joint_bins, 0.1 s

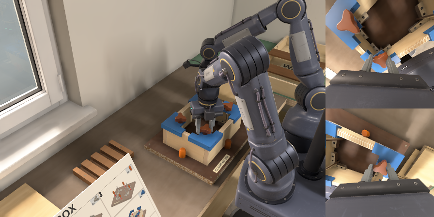R joints -33 34 -17 99 -12 55 -3, 453 -89 139, 0 0 -100, 48 -88 0, 39. L joints -22 21 5 120 -25 51 1, 345 94 138, 0 0 -100, -69 -72 0, 39. Torso joints 465. Base. Camera -67 907 908, 48 -64 -60, -80 -60 1

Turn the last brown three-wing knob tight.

123 129 119 129 135 126 161 55 134 129 136 127 125 129 89 56 128 128 128 128
